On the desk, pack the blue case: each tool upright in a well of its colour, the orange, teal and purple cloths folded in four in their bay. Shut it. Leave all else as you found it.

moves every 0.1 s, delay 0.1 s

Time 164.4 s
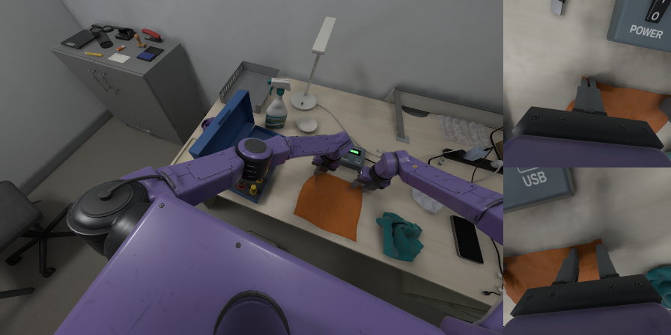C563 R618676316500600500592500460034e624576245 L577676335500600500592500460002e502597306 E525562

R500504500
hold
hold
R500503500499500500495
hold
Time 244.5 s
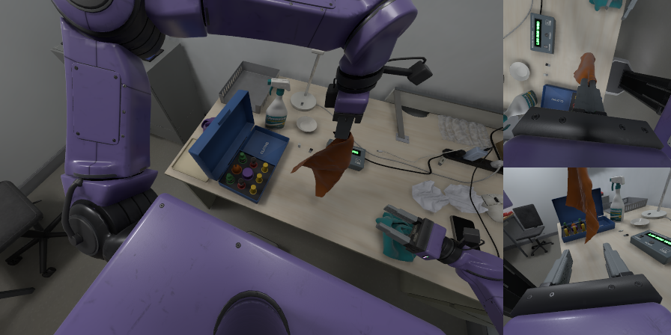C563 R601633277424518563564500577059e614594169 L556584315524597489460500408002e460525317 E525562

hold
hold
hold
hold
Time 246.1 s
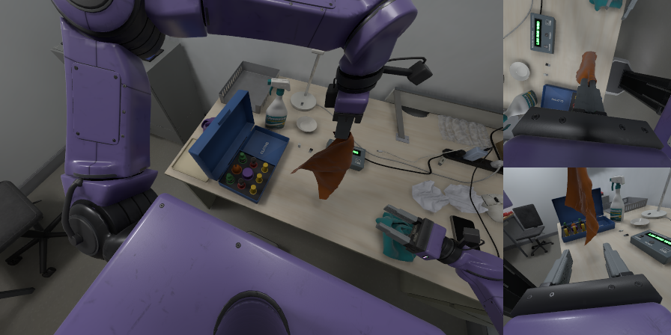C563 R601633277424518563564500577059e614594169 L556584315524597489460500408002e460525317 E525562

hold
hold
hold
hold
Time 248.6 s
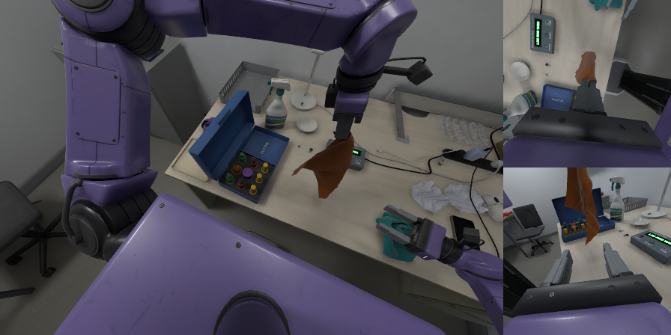C563 R601633277424518563564500577059e614594169 L556584315524597489460500408002e460525317 E525562

L500500499500491500500
L500501500500487500500
L501501500500483500500
L501501500500480500500
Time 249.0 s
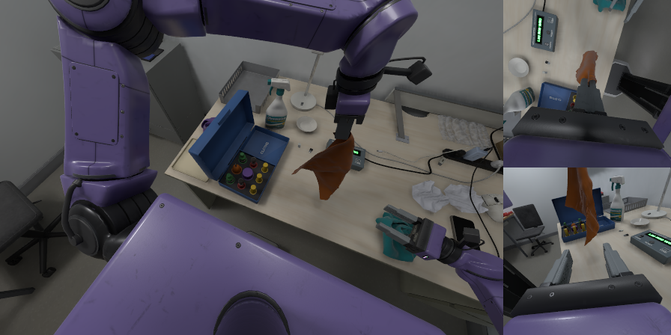C563 R601633277424518563564500577059e614594169 L556584315524597491468500405002e459524317 E525562

L501502500500479500500
L501502500500479500500
L501502500500479500500e501490489
L501501500500478500500
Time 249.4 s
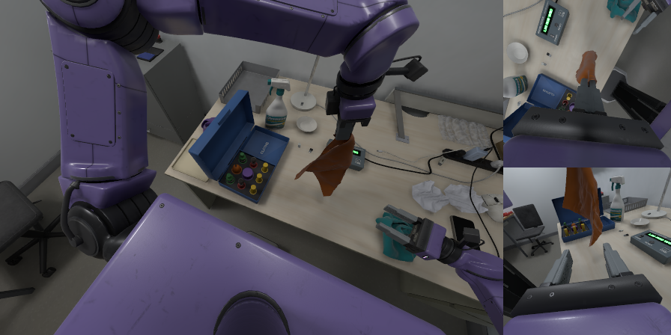C563 R601633277424518563564500577059e614594169 L557585315525597497490500401002e459522315 E525562

L500501499501478500500
L500501499501478500500
L500501499500479500500
L501501500500479500500
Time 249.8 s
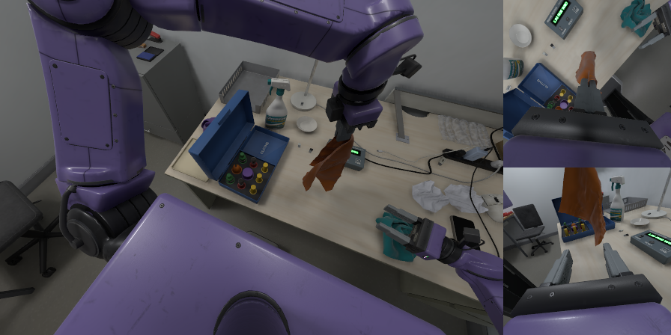C563 R601633277424518563564500577059e614594169 L557586315525597504514500401002e460518311 E525562

L500502500500479500500
L500502500500478500500
L500502499500478500500
L500502499500479500500
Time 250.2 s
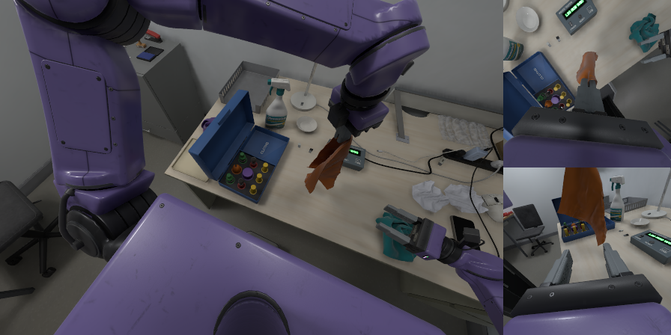C563 R601633277424518563564500577059e614594169 L557586315524597509537500407002e462516307 E525562

L500502499500479500500
L500501500500479500500
L501501500500479500500e510493484
L501501500500478500500
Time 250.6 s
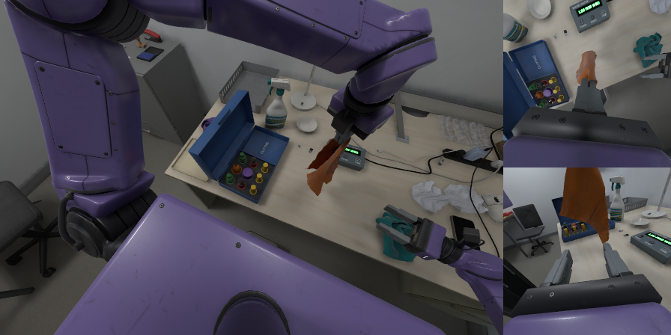C563 R601633277424518563564500577059e614594169 L557587314521597515558500419002e464514304 E525562

L501501500501478500500
L501502500501478500500
L501502500500479500500
L500502500500479500500
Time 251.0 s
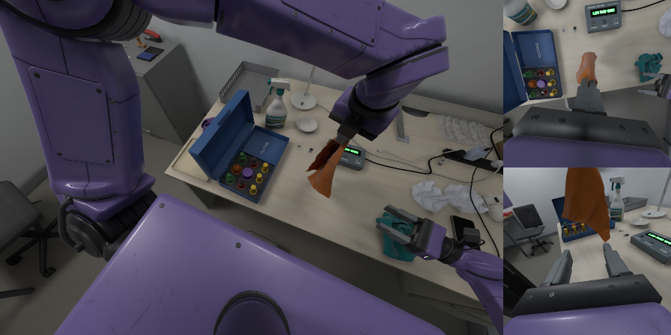C563 R601633277424518563564500577059e614594169 L558587315517597520576500436002e468512299 E525562

L500502500500479500500
L500501500500479500500
L501501499500478500500
L501501499500479500500
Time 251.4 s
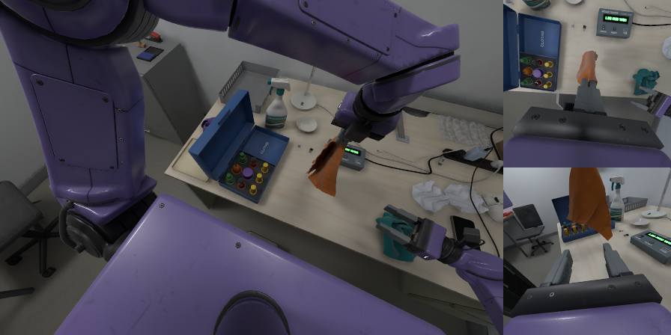C563 R601633277424518563564500577059e614594169 L558588314511597523590500455002e471511295 E525562

L501502499500479500500
L500502500500479500500
L500502500500478500500
L500501499500478500500
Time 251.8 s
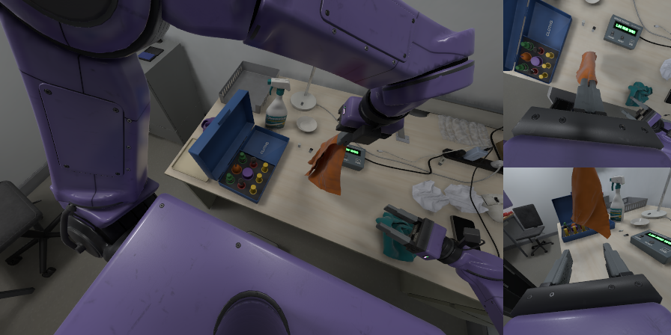C563 R601633277424518563564500577059e614594169 L558588314506597525598500478002e475512292 E525562

L500501499500479500500e510503497
L500501499501482500500
L500502499500485500500e506505505
L500501499500490500500
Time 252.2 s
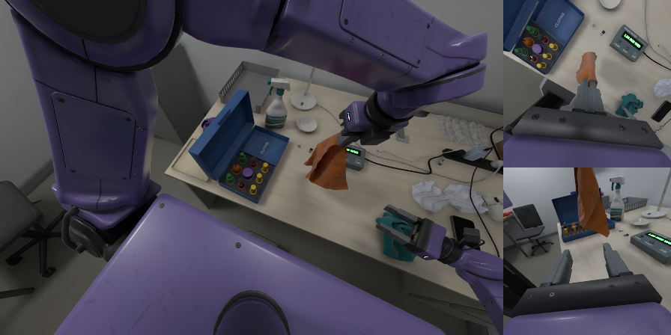C563 R601633277424518563564500577059e614594169 L558589314500597526600500502002e478512290 E525562

L500501500500494500500e501505509
L500500500
hold
hold
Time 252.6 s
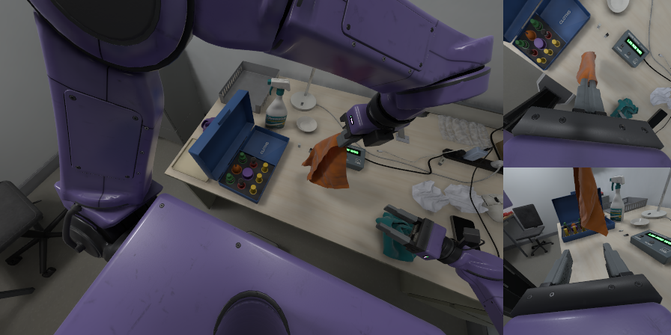C563 R601633277424518563564500577059e614594169 L559589314497597526599500511002e479514292 E525562

hold
hold
hold
hold
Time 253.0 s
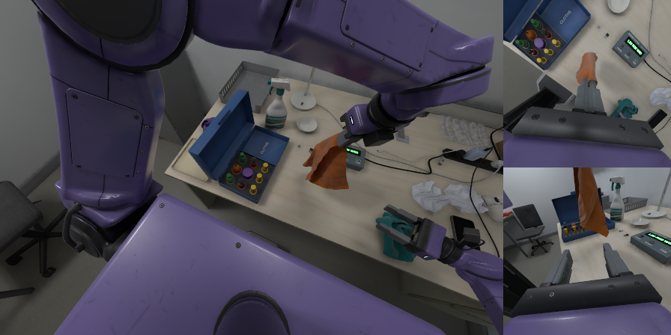C563 R601633277424518563564500577059e614594169 L559589314497597526599500511002e479514292 E525562

hold
hold
hold
hold
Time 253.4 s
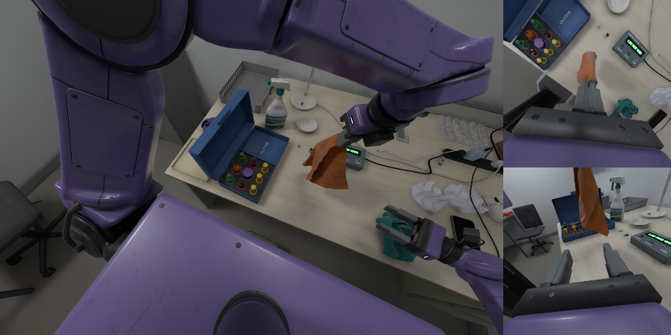C563 R601633277424518563564500577059e614594169 L559589314497597526599500511002e479514292 E525562

R499499501
R498499502499499500500
R493497505498498498500
R488495510497496495494
R481491517495494492500
R476487522493491489495
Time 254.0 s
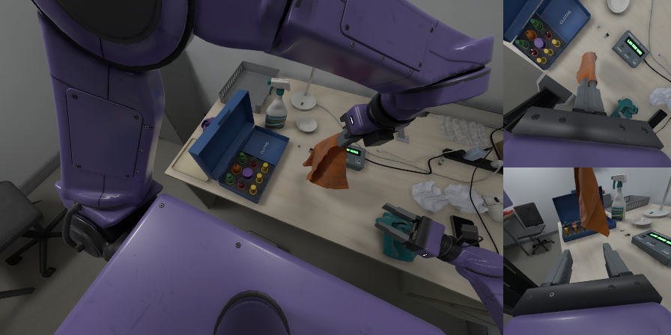C563 R599632278423520561562500578052e615593170 L558589314497597526599500511002e479514293 E525562

R471485526492490487500
R469484528491489486495
R468485528491489485500
R470485527492489486500
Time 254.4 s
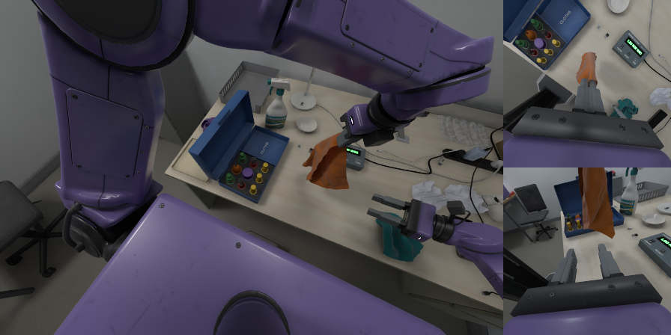C563 R591628286421535550554499584042e623584179 L559589314497597526599500511002e479514292 E525562

R474487523493491488500
R480489518494493491500
R487493512496496494500
R493495506498498497497
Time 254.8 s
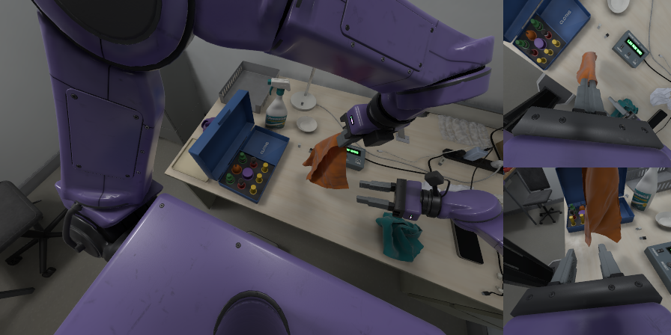C563 R582624294422550538544500590042e629568194 L559589314497597526599500511002e479514292 E525562

R497498502
hold
hold
hold
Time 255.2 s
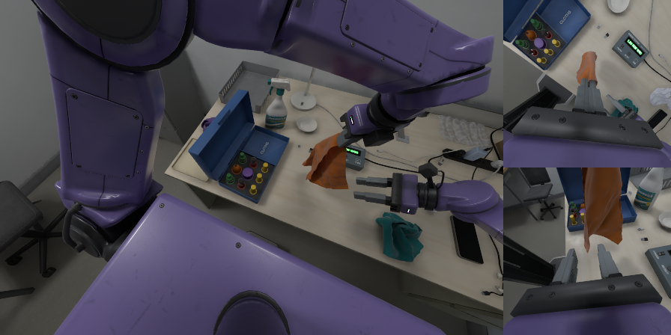C563 R580622296423553535542500591039e630565198 L559589314497597526599500511002e479514293 E525562

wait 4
R498501501
R495503503501500501500
R490506505502500502493
R485509507503500504500
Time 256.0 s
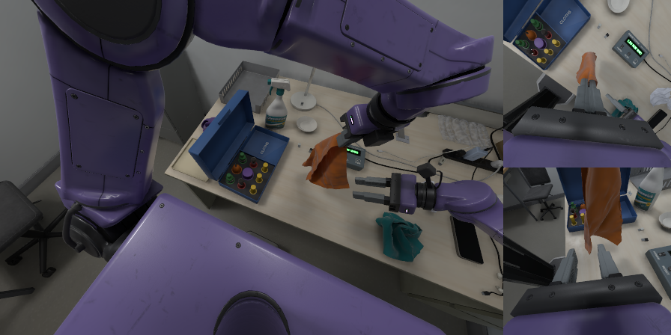C563 R579623296423552536542500591039e630564198 L559589314497597526599500511002e479514292 E525562

R481511508503500506495
R481512508502500506500
R484510507502500505500
R489506505502500504500
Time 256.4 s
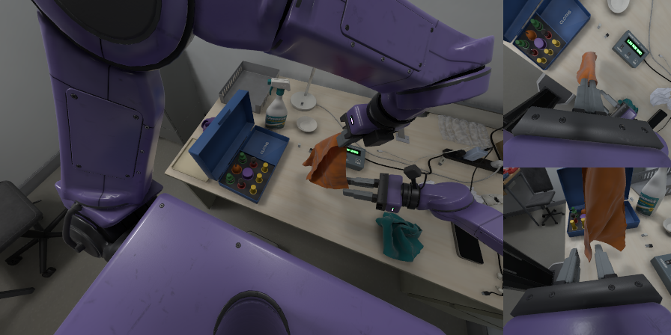C563 R574627299420547537542500591030e630564203 L559589314497597526599500511002e479514292 E525562

R493503503e501506504
R497501501
hold
hold
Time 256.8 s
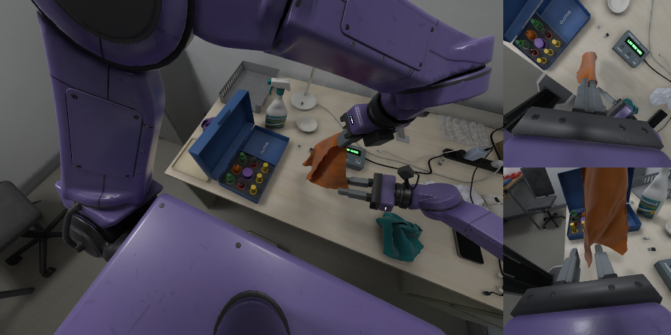C563 R572628300418544538542500591030e631565206 L559589314497597526599500511002e479514292 E525562

hold
hold
R500500500500500500490
hold
hold
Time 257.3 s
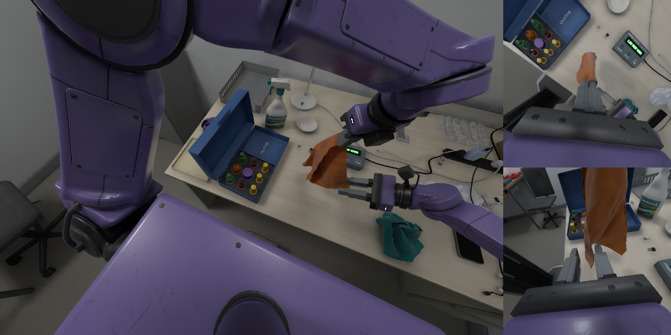C563 R572628300418544538542500591020e631566206 L559589314497597526599500511002e479514292 E525562

hold
R499500500500500500490
hold
R500500500500500500495
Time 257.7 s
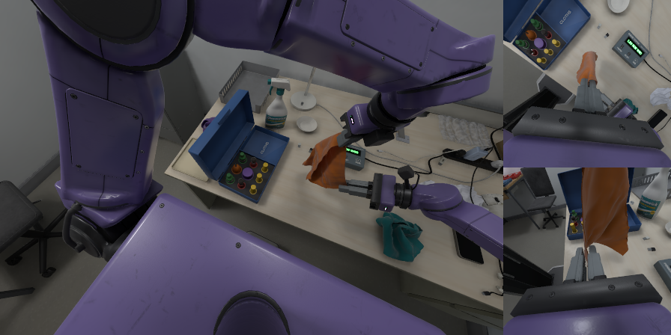C563 R572628300418544538542500591010e631566206 L559589314497597526599500511002e479514292 E525562

R500500500500500500495
hold
hold
hold
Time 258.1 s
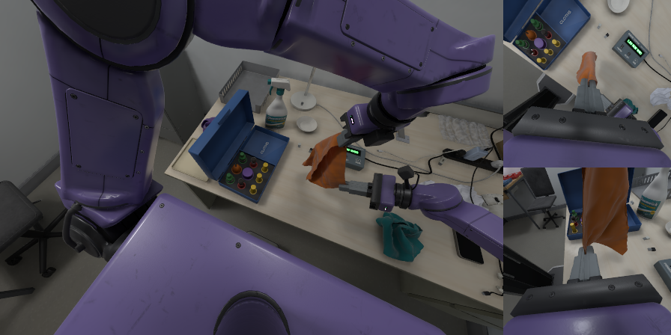C563 R572628300418544538542500591002e631566206 L559589314497597526599500511002e479514292 E525562

hold
hold
hold
hold
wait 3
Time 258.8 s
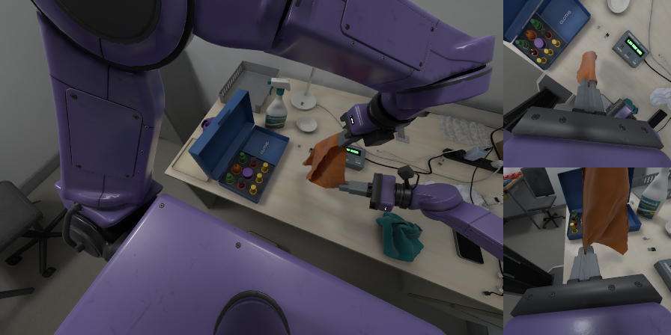C563 R572628300418544538542500591002e631566206 L559589314497597526599500511002e479514292 E525562

hold
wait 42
R500499500499500499500 L499500500500501500500
R501498500499500498500 L498501501500505500500
R502496499499500497500 L497501501500509500500
